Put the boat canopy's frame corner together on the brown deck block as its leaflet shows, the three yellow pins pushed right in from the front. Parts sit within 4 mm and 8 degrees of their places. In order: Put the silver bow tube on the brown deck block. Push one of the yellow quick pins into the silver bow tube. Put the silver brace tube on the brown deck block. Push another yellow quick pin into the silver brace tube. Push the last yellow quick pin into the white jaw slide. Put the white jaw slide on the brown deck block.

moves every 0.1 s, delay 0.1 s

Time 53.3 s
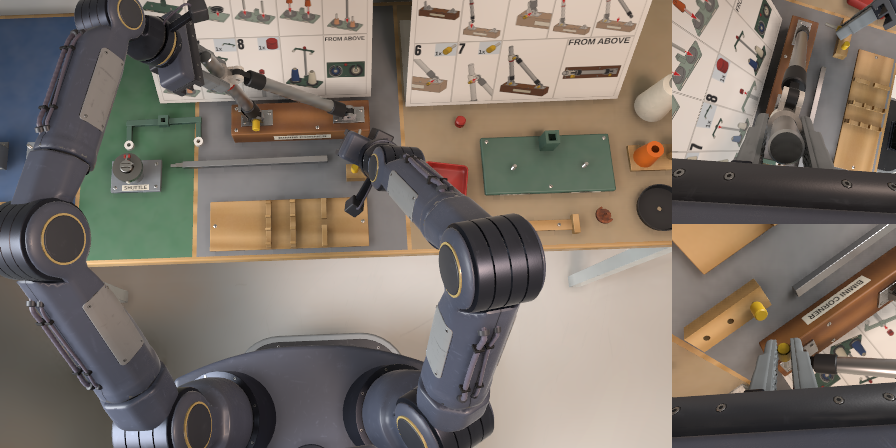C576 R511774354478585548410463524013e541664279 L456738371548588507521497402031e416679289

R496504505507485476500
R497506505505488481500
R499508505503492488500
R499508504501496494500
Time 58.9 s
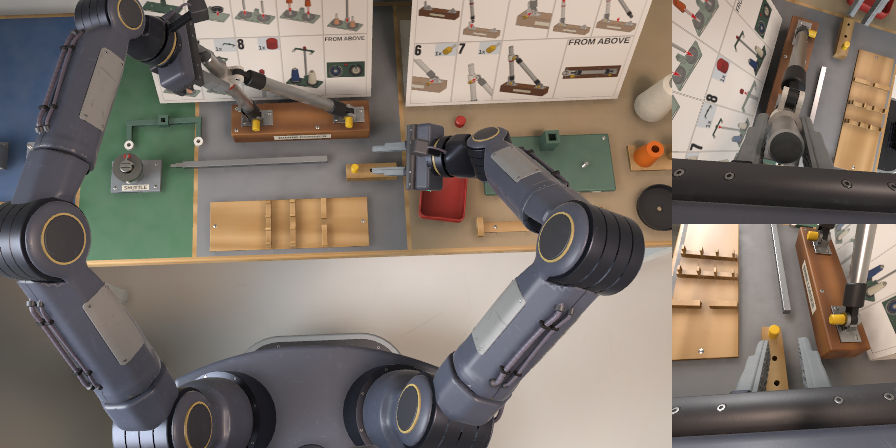C576 R521773347423562518506479598029e575677286 L456738371548588507521497402031e416679289

R504499494485506510500
R502499496491504506500
hold
R500500498499500500500
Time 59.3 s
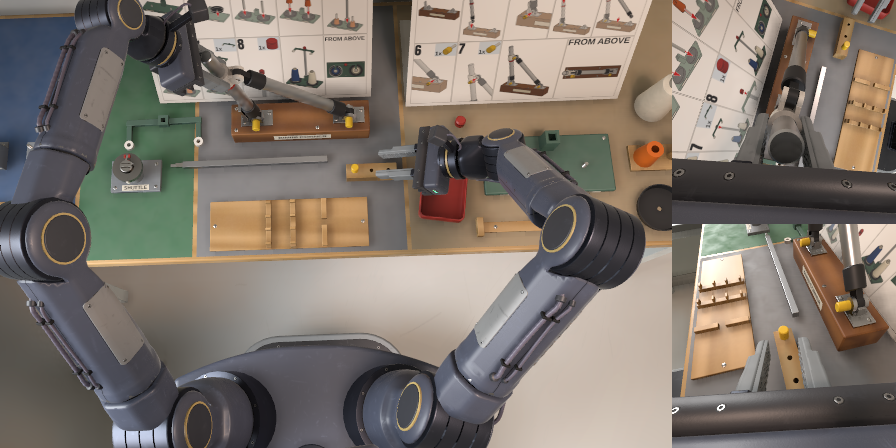C576 R522773345417554513515500599029e577680288 L456738371548588507521497402031e416679289

hold
R500499499
hold
R499499499
R495502500
R489506501
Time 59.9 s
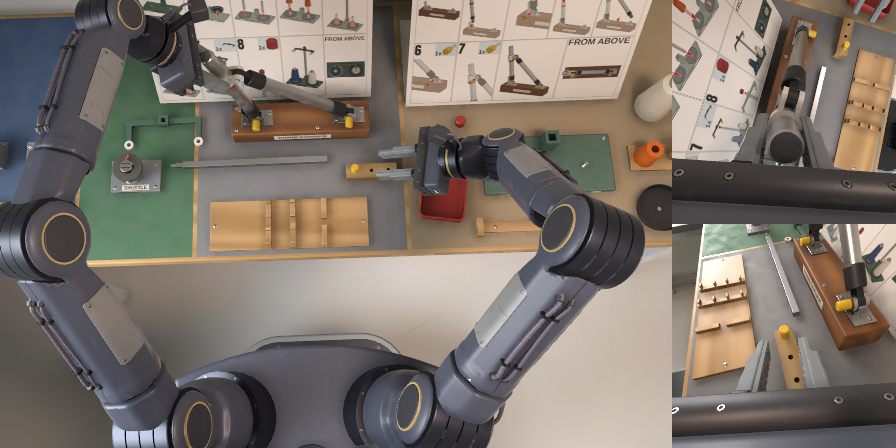C576 R522773345417555512515500599029e577680288 L456738371548588507521497402031e416679289

R481511502
R476515503
R478516502
R482514502
